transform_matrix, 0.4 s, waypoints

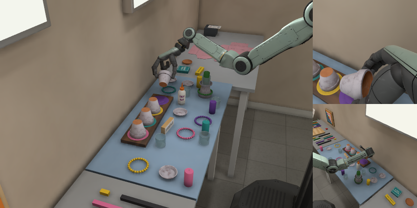R 759 8 981, -14 47 -87, 97 26 -1, 70, tips 20 11 149, 31 100 150, 8 101 150, -14 51 67. Base. Camera 151 1353 1699, 38 -77 -52, -90 -44 -1
matrix: -0.220 0.966 -0.138 0.759 0.846 0.259 0.466 0.008 0.486 -0.015 -0.874 0.981; gripper: 0.070; thumb: 0.020 0.011 0.149; index: 0.031 0.100 0.150; middle: 0.008 0.101 0.150; ring: -0.014 0.051 0.067
base: 0.000 0.000 0.000

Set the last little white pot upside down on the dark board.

matrix: -0.089 0.993 -0.073 0.773 0.767 0.115 0.632 0.008 0.636 0.000 -0.772 0.898; gripper: 0.056; thumb: 0.020 0.024 0.148; index: 0.030 0.094 0.149; middle: 0.008 0.095 0.149
